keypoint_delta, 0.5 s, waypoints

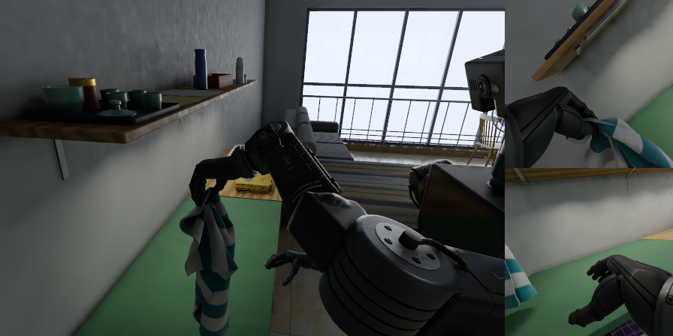R 90 618 712, -73 50 -47, -63 -21 75, 67, tips 13 0 104, 18 79 106, 3 79 105, -11 79 102, -24 80 90. L -99 265 532, -37 93 6, 91 37 -17, 0, tips 11 -29 105, 18 -42 105, 3 -43 107, -10 -38 103, -23 -40 92. Base. Camera 1500, 1 35 94, 100 -2 0

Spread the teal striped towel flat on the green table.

R514508489467467503497501528i500500500m500500500r500500500l500501500 L487498520495499494503502490t509454469i496527484m502517490r500500500l500500500 B500500500
